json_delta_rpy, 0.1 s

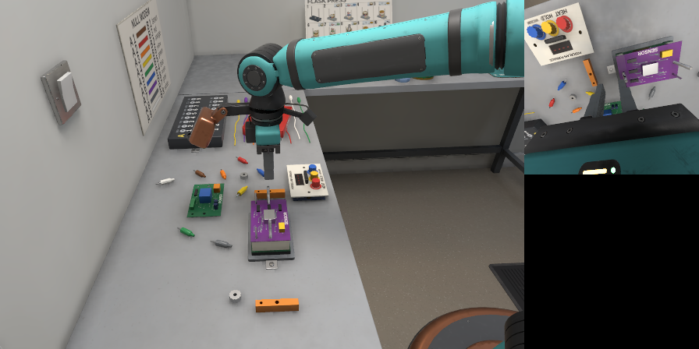R 666 -69 920, 0 0 -100, -37 93 0, 25. Base. Camera 422 576 1372, 31 -77 -56, -94 -35 -4

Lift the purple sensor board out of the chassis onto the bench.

{"arm": {"position": {"x": -6.3, "y": 16.5, "z": -7.1}}}
